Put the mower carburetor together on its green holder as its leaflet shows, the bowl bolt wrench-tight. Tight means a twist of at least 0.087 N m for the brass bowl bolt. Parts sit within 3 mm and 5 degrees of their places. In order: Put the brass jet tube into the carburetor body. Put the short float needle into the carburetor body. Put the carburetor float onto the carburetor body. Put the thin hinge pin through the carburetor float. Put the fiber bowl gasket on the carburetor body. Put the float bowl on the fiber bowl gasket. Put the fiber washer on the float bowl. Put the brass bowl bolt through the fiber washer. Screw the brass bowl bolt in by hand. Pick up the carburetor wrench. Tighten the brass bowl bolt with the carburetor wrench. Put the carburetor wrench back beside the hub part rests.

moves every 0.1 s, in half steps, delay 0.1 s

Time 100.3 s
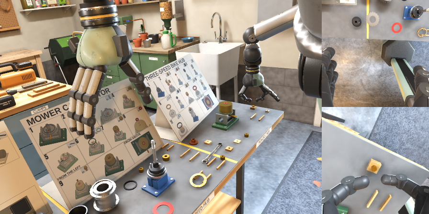C523 R597626540505600499598495483017t500482629i523603629m500516631r477602629e653520512 L477547361500600499568500574126t500576645i523426647m500426647r477426647e519463299

hold
hold
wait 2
R499496496
hold
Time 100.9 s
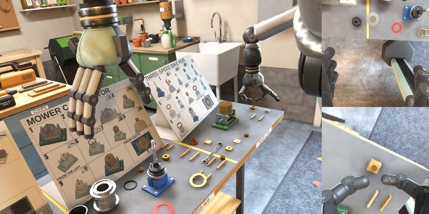C523 R597626540505600499598495482017t500482629i523603629m500516631r477602629e653521512 L477547361501600499568500574126t500576645i523426647m500426647r477426647e519463299

hold
hold
R502508500
R502518501500502500500
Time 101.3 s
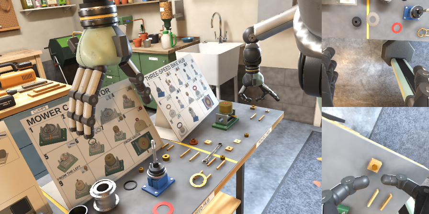C523 R597626540505600499598495482017t500482629i523603629m500516631r477602629e653521512 L477547361501600499568500574126t500576645i523426647m500426647r477426647e519463299

R502522501
R502522501
R502518500
R501512498
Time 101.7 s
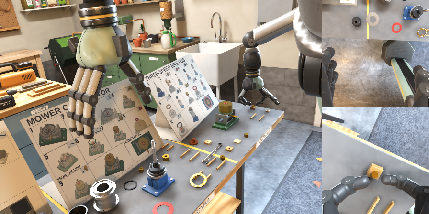C523 R597632541505600499598495482017t500482629i523603629m500516631r477602629e651523512 L477547361501600499568500574126t500576645i523426647m500426647r477426647e519463299

hold
R501500498
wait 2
Rt500504500m500496500
Rt500505500m500495500
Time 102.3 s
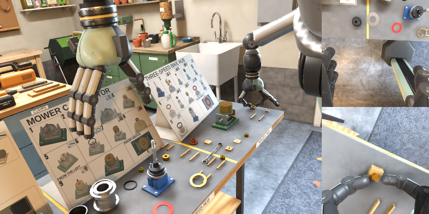C523 R597632540505600499598495481017t500482629i523603629m500516631r477602629e651524512 L477547361501600499568500574126t500576645i523426647m500426647r477426647e519463299

Rm500495500
Rt500504500m500495500
Rt500503500m500495500
Rt500503500m500495500
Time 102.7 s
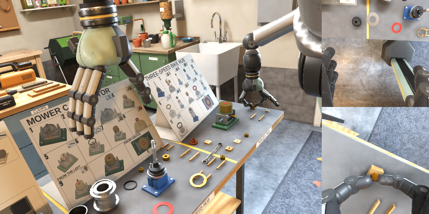C523 R597632540505600499598495482005t500487629i523603629m500510631r477602629e651524512 L477547361501600499568500574126t500576645i523426647m500426647r477426647e519463299

Rt500500499m500498498
Rt500502498i500497502m500495496r500497503
Ri500494505r500494505
Rt500503499i500494505m500495498r500494505
Ri500494505r500494505
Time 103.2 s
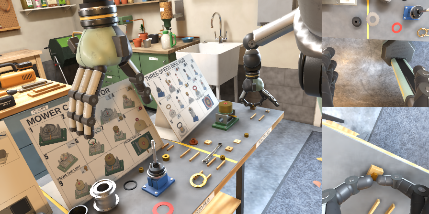C523 R598632540505600499598495481004t500487628i523599633m500509630r477599632e651524512 L477547361501600499568500574126t500576645i523426647m500426647r477426647e519463299

Ri500494505r500494505
Ri500493505r500493505
R502494500i500496503r500493504
R502484500
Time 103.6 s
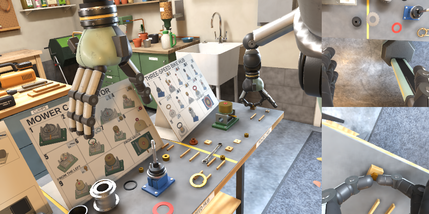C523 R597632540505600499598495482004t500487629i523591638m500509631r477591638e651523512 L477547361501600499568500574126t500576645i523426647m500426647r477426647e519463299

R497470495500494500500t500503498i500499501m500494497r500495503
R489460488500480500500i500499500r500494503
R474452477500464500500i500501500
R456448463500452498500
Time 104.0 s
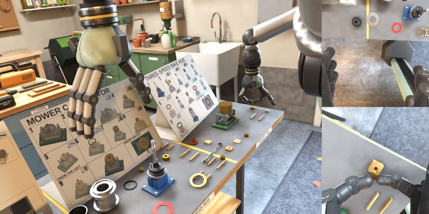C523 R596626539505600500600495492004t500487629i523589640m500509631r477584642e652520512 L478547361501600499568501574126t500576645i523426647m500426647r477426647e519463299

R439444448500444498500
R426444439500438500500i500499500
R422446436498434500500i500497502
R421450434498434500500i500496502
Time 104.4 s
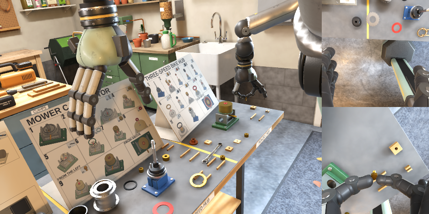C523 R581614528505600502593495536004t500487629i523589639m500509631r477582643e643513511 L477547361501600499568501574126t500576645i523426647m500426647r477426647e519463299

R423458434498436500500i500496502
R426466437500436500500
R436476447500442500500i500496502e437474486
R454488459498452500500e450484487
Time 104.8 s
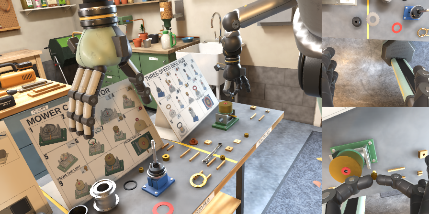C523 R564605514503600504564495576004t500487629i523585642m500509631r477582643e629507509 L477547361501600499568500574126t500576645i523426647m500426647r477426647e519463299

R469500474498464500500e465494492
R484508485498474500500
R494508493500484500500
R501504498500494502500
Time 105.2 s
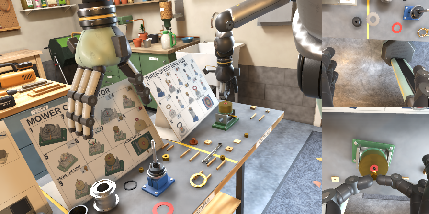C523 R558606509503600504543495590004t500487629i523582643m500509631r477582643e624506508 L477547361501600499568500574126t500576645i523426647m500426647r477426647e520463299

hold
hold
hold
hold
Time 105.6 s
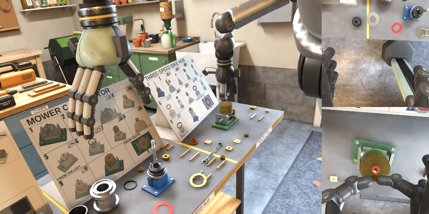C523 R558606509502600504542495591004t500487629i523582643m500509631r477582643e625506508 L477547361501600499568500574126t500576645i523426647m500426647r477426647e520463299

hold
R502500501
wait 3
R504498499498500500500
R504500501496500501500
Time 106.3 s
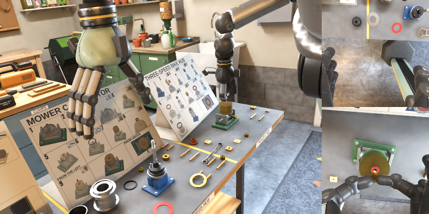C523 R558606509502600504542496591004t500487629i523582643m500509631r477582643e625506508 L477547361501600499568500574126t500576645i523426647m500426647r477426647e520463299

R502502501494500501500m500495498
R504504501492500502500
R504506501494500501500
R502506500
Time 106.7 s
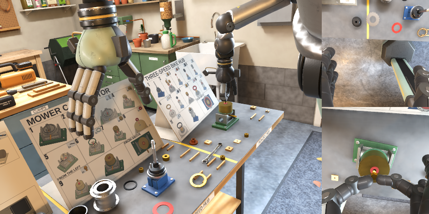C523 R559607509501600499542501591004t500487629i523582643m500509631r477582643e626508509 L477547361501600499568500574126t500576645i523426647m500426647r477426647e520463299

R501506498
R501504498
R502502500
R502502500
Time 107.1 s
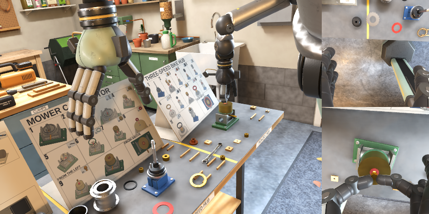C523 R558609509501600499542501591004t500487629i523582643m500509631r477582643e626508509 L477547361501600499568500574126t500576645i523426647m500426647r477426647e520463299

R502504500
R502504500
hold
R503500497
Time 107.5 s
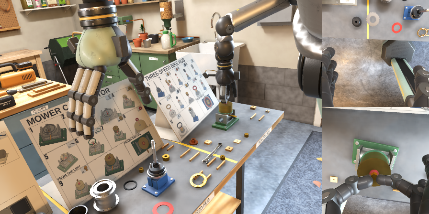C523 R558610509501600499542501591004t500487629i523582643m500509631r477582643e626509509 L477547361501600499568500574126t500576645i523426647m500426647r477426647e520463299

hold
R502498500
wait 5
R501498498500502500500
R501498498500516500500t500505496i500499501m500493496r500499501
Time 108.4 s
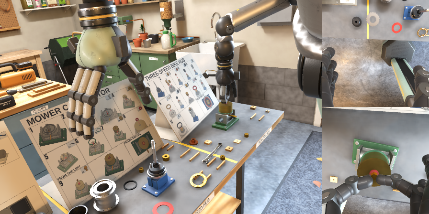C523 R558609509501600499542501591004t500487629i523582643m500509631r477582643e626509509 L477547361501600499568500574126t500576645i523426647m500426647r477426647e520463299

R501498498500532502500t500506496i500497501r500497502
R501498498500552502500m500492495
R501500496500572500500i500497501r500497501
R501500496500592500500r500498501
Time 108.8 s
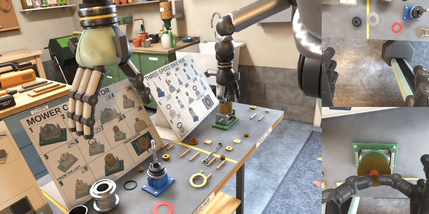C523 R558609509500600499568501573004t500487629i523579644m500509631r477580644e627511510 L477547361501600499568500574126t500576645i523426647m500426647r477426647e520463299

R501500496500606502500i500499501
R501498496502612501500e500500500
R501498496500614500500e493492497
R501500496500612500500
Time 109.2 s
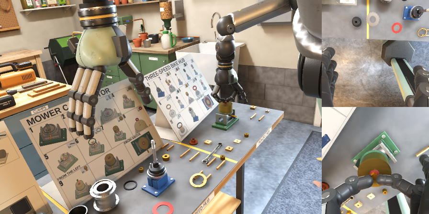C523 R558610509499600499600501501004t500487629i523579645m500509631r477578645e628512510 L477547361501600499568500574126t500576645i523426647m500426647r477426647e520463299

R503498495500614500500e496500499
R503498495500614500500
R503500495502612500500e496508501
R503500495502614500500e491496498
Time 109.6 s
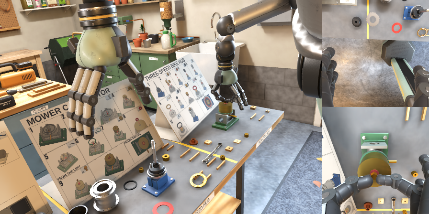C523 R558610509499600500565501424004t500487629i523578645m500508631r477578645e628513510 L477547361501600499567500574126t500576645i523426647m500426647r477426647e520463299

R503500495500614500500e491496498
R503500495500614500500e491498498
R503500495500614500500e493492497
R503500495500612500500
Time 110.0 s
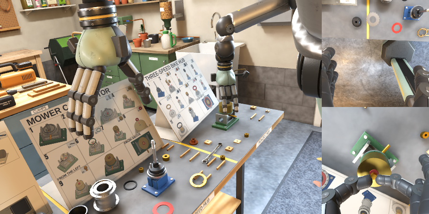C523 R557610509499600501484501401004t500486629i523578645m500508631r477578645e626512510 L477547361501600499568500574126t500576645i523426647m500426647r477426647e520463299

R503500495502614500500e491496498
R503500495502614500500
R503498495500612500500e494504499
R503498497500614502500i500499500m500493497r500499500e493494497
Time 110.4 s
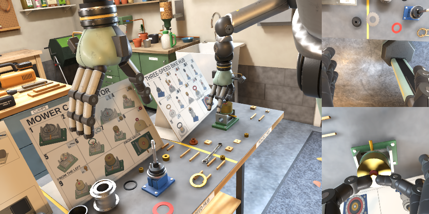C523 R557610509501600501414501448004t500486629i523578645m500508630r477578645e625512510 L477547361501600499568500574126t500576645i523426647m500426647r477426647e520463299

R503498497502614501500
R503498497500614500500e496498499
R504500499500612500500e493494497
R504500499502614500500
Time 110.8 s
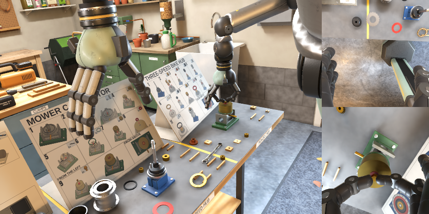C523 R557610509501600500405501533004t500487629i523577645m500509631r477577645e625511509 L477547361501600499568500574126t500576645i523426647m500426647r477426647e520463299

R504500499500606500500
R503500497500566502500
R503500497
R503500497500502500500
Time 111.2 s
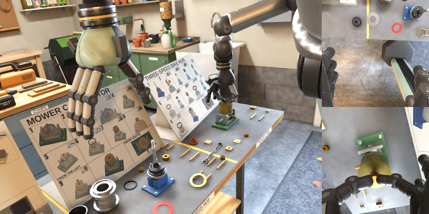C523 R557610509501600500442500581004t500488629i523577645m500509632r477577645e626514510 L477547361501600499568500574126t500576645i523426647m500426647r477426647e520463299

hold
Rt500504497m500493496
R503500497502498501500t500501499m500497499
R503500497503496503500t500499500m500501500
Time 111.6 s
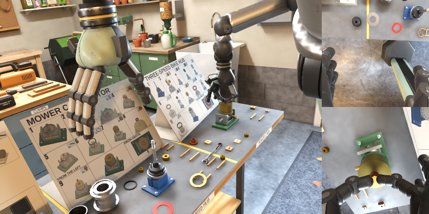C523 R557610509501600500442500581004t500488629i523577645m500509631r477577645e626514510 L477547361501600499568500574126t500576645i523426647m500426647r477426647e520463299

R503500497503486503500
R503500497503472503500t500498500m500501500e504490499
R503500497503450503500t500498500m500501500
R503500497503426503500t500496500m500503500
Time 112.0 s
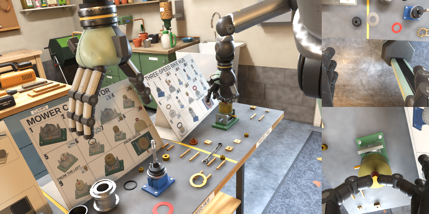C523 R557610509498600503430497571006t500486629i523577645m500511631r477577645e628513510 L477547361501600499568500574126t500576645i523426647m500426647r477426647e520463299

R501500498501406504500m500505500
R502498500500394502500t500498500e501486498
R502498500500388500500i500511494r500511494
R501498498500386498500i500517491m500500499r500514493
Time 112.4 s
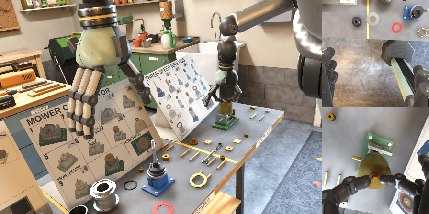C523 R557610509495600501400495505014t500484629i523578645m500515631r477578645e629510510 L477547361501600499568500574126t500576645i523426647m500426647r477426647e520463299

R501498498500386498500i500516490r500518490e486480493
R502498500498386500500i500514490r500515490
R504498499498386500500i500510492r500510492
R504498499500386500500t500501500e483496496
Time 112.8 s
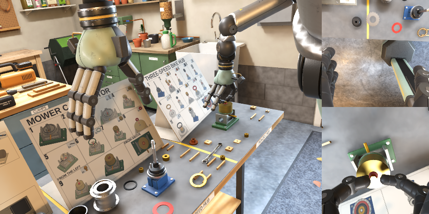C523 R557610508496600496432494427014t500483629i523597634m500515631r477598633e627506509 L477547361501600499568500574126t500576645i523426647m500426647r477426647e520463299

R504498499500386500500i500504497r500504496e485506499
R504500499500386500500r500503498
R502500500500386500500e478498495
R502498500500386498500r500504496e481504496
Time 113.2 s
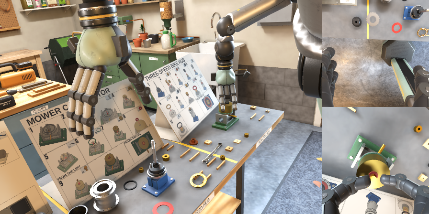C523 R558610508500600495513495401013t500484628i523603629m500515631r477599632e624506508 L477547361501600499568500574126t500576645i523426647m500426647r477426647e519463299

R504498499500386498500
R504498499500386500500e483498496
R502498500500386500500
R502500501500386500500e487494495
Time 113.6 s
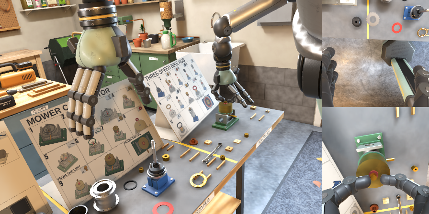C523 R558610508504600497584495446013t500484629i523603629m500515631r477602629e621505507 L477547361501600499568500574126t500576645i523426647m500426647r477426647e519463299

R502498501500386500500e489500496
R502498500500386500500
R502498500498384500500e498502500
R502500500498386499500
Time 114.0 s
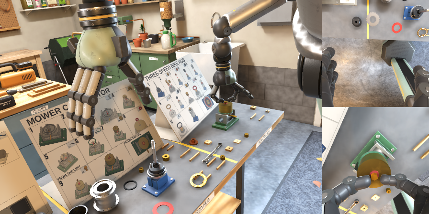C523 R558610509505600502595495530013t500484629i523603629m500515631r477602629e621504507 L477547361501600499568500574126t500576645i523426647m500426647r477426647e519463299

R502500500500386498500e500508502
R502498500500394500500
R504500499500436500500
R502498500500478500500
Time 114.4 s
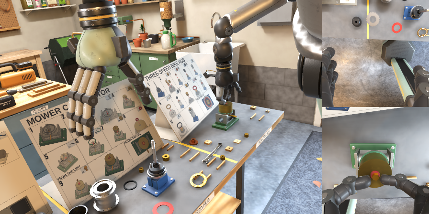C523 R558610509503600505545495589013t500484629i523603629m500515631r477602629e622504507 L477547361501600499568500574126t500576645i523426647m500426647r477426647e520463299

hold
hold
R502498500500502502500t500501500m500498500
R502498500500504502500t500504500m500495500
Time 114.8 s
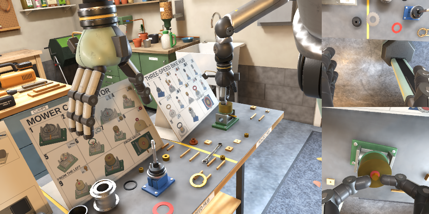C523 R558610509503600505541495591013t500484629i523603629m500515631r477602629e622504507 L477547361501600499568500574126t500576645i523426647m500426647r477426647e520463299

R502498500500508500500
R504500499500514500500t500504500m500495500
R502500500500534500500t500504500m500495500
R501498498500558500500m500499500
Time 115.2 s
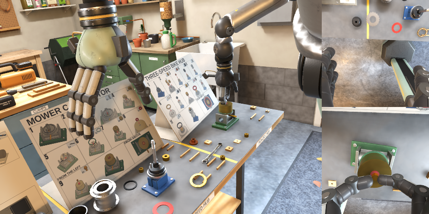C523 R558610509503600505550495587005t500488629i523603629m500510631r477602629e622505507 L477547361501600499568500574126t500576645i523426647m500426647r477426647e520463299

R501500498500582500500t500500499i500499501m500497498r500499501
R503500497500600500500t500502498i500497503m500494496r500497503
R503500497502606501500t500503497i500494505m500491495r500494505
R503500497502608501500i500493506r500494505
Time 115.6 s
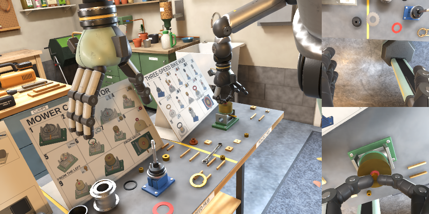C523 R558610509505600502593495538004t500488629i523601631m500510631r477601630e622510508 L477547361501600499568500574126t500576645i523426647m500426647r477426647e520463299

R501500498500606500500t500505497i500493505r500494505e497518503
R501500498500608500500i500494505r500494505e496500499
R501500498500608500500i500493505r500493505
R503500497500606500500i500493504r500493504e509510504
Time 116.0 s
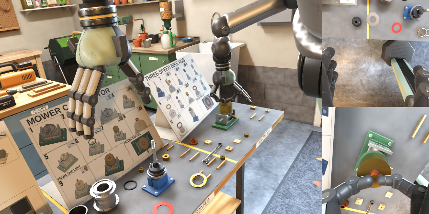C523 R558610509505600498591495458004t500487629i523593637m500509631r477594637e623512509 L477547361501600499568500574126t500576645i523426647m500426647r477426647e520463299

R503500497500608500500i500495503r500494504e507504503
R503500495502608500500i500496502r500493504e509500502
R503500495502606500500i500495503r500493504
R503500495500606500500
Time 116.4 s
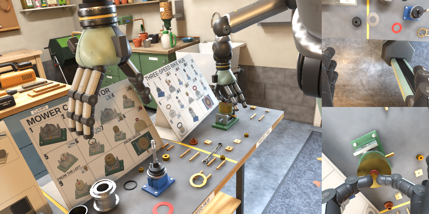C523 R558610509502600495531495405004t500487629i523586641m500509630r477585642e626513510 L477547361501600499568500574126t500576645i523426647m500426647r477426647e520463299

R503500495500606502500e509504502
R503500495500606500500i500498501r500497501e506496501
R503500495500606500500
R503502493500608500500e513516505
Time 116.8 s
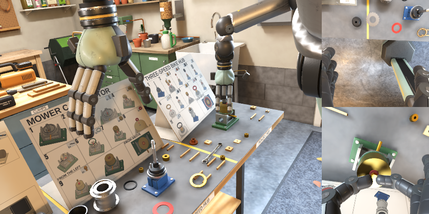C523 R557610509498600495452495412004t500487629i523582644m500508630r477580644e629515511 L477547361501600499568500574126t500576645i523426647m500426647r477426647e520463299

R503500493500608502500i500499500r500498501e504506501
R503500493500606500500e502494500
R501500496500606500500i500498501
R501500496502606500500i500497501e496508501
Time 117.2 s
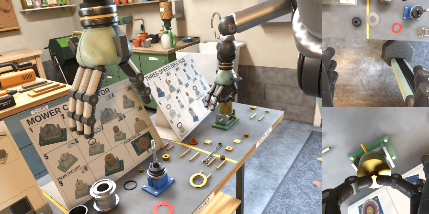C523 R557610509495600498403495476004t500487629i523580644m500509630r477578645e630515511 L478547361501600499568500574126t500576645i523426647m500426647r477426647e520463299

R501500496502606501500e491494498
R501500496500608502500
R503500495500608500500e492506500
R501500496500600500500
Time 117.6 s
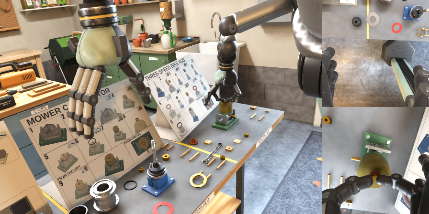C523 R557610509495600503416495554004t500487629i523577645m500509631r477578645e629515511 L477547361501600499568500574126t500576645i523426647m500426647r477426647e520463299

R501500496502560500500
hold
R501500496500502500500
hold
